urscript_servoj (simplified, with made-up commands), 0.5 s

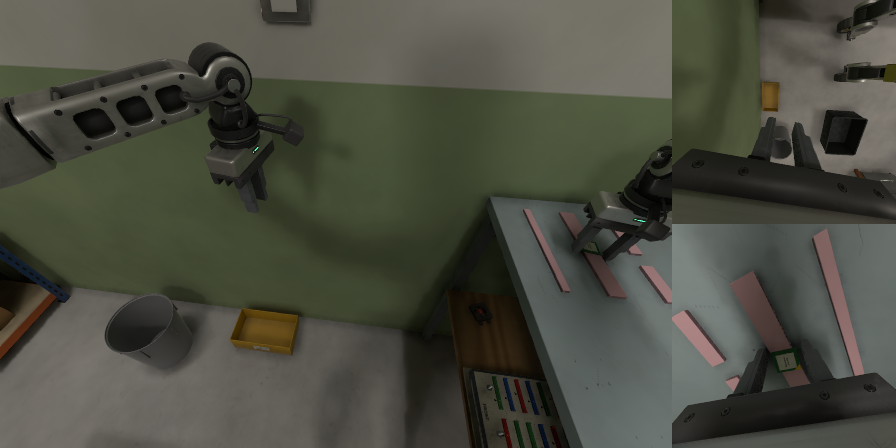R joints -67 131 9 63 -35 50 2, 455 -531 869, 0 0 -100, 37 93 0, 46. L joints 85 30 -83 85 -95 93 -54, 500 130 978, 1 -1 -100, -95 32 -1, 24. Torso joints 436. Base. Camera 120 -2 1310, 69 -2 -72, -3 -100 0
right: servoj([-1.1646, 2.2949, 0.1568, 1.0946, -0.6126, 0.8706, 0.0428])
right: rq_move(147)
left: servoj([1.4780, 0.5279, -1.4469, 1.4909, -1.6588, 1.6299, -0.9461])
left: rq_move(199)
set_torso([0.436])
set_base([0.000, 0.000, 0.0000])

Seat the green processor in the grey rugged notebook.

right: servoj([-1.1521, 2.2940, 0.1524, 1.1005, -0.6166, 0.8749, 0.0461])
right: rq_move(199)
set_base([0.000, 0.000, 0.0001])
